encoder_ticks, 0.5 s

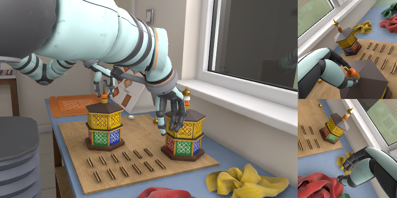R joints 49 97 -44 128 90 -54 44, 450 -291 209, 0 0 -100, 91 42 0, 23, tips 12 21 105, 18 57 105, 4 57 105. L joints 40 48 -23 133 88 -102 77, 418 115 196, -12 -23 -97, -90 43 1, 14, tips 13 -20 104, 13 -55 105, 6 -38 52. Torso joints 214. Base. Camera 172 -770 415, 41 88 -25, 91 -42 3
2607,3153,1551,3505,3072,1433,2554,23,12,21,105,18,57,105,4,57,105,2507,2594,1783,3566,3045,884,2922,14,13,-20,104,13,-55,105,6,-38,52,214,0,0,2048

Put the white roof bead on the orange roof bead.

2607,3153,1551,3504,3073,1432,2555,23,13,21,105,18,57,105,4,58,105,2527,2617,1830,3505,3079,884,2905,28,13,-11,104,13,-67,105,6,-36,60,214,0,0,2048
